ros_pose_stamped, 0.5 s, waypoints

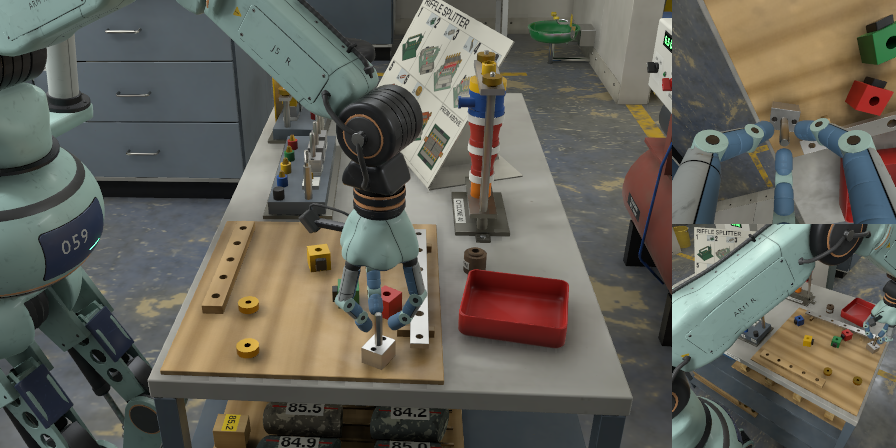R 608 -103 77, -1 0 -100, 54 84 0, 24, tips 0 -20 147, 18 10 146, -18 10 146. Base. Camera 861 -841 634, -34 81 -48, 93 37 -3
pose: {position: {x: 0.6084, y: -0.1030, z: 0.0773}, orientation: {x: -0.281, y: -0.960, z: 0.001, w: 0.005}}
gripper: {position: 0.0242}
thumb: {thumb_x: 0.0000, thumb_y: -0.0198, thumb_z: 0.1466}
index: {index_x: 0.0176, index_y: 0.0100, index_z: 0.1461}
middle: {middle_x: -0.0176, middle_y: 0.0101, middle_z: 0.1464}
base: {forward: 0.0000, left: 0.0000, turn_left: 0.000}

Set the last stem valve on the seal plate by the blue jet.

pose: {position: {x: 0.6084, y: -0.1030, z: 0.0696}, orientation: {x: -0.281, y: -0.960, z: 0.000, w: 0.004}}
gripper: {position: 0.0139}
thumb: {thumb_x: 0.0000, thumb_y: -0.0148, thumb_z: 0.1466}
index: {index_x: 0.0111, index_y: 0.0065, index_z: 0.1461}
middle: {middle_x: -0.0106, middle_y: 0.0061, middle_z: 0.1464}
base: {forward: -0.0004, left: -0.0002, turn_left: 0.000}
